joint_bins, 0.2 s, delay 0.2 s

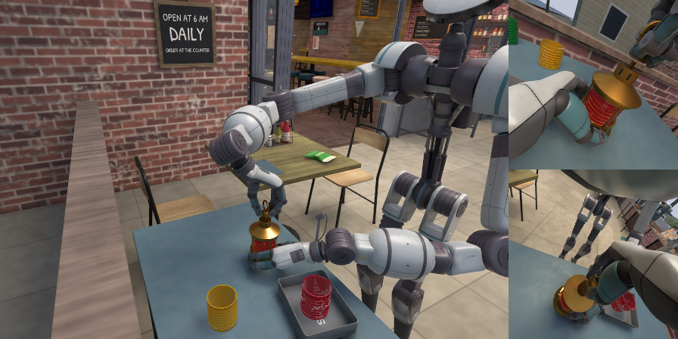R joints 81 27 -79 69 108 -105 -118, 672 -114 194, 1 3 -100, -95 32 0, 18, tips 22 37 153, 35 75 155, 9 77 154. L joints 27 19 -40 90 34 -28 59, 671 -102 28, 9 -83 -55, -100 -10 -1, 87, tips 25 -6 154, 34 -112 155, 11 -115 155. Torso joints 560. Camera 1137 555 694, -49 -77 -41, -85 53 2

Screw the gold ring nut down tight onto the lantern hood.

127 128 128 127 127 129 127 6 128 128 128 128 128 128 128 129 129 128 128 128 128 128 128 128 154 128 128 128 128 128 128 128 128 128 128
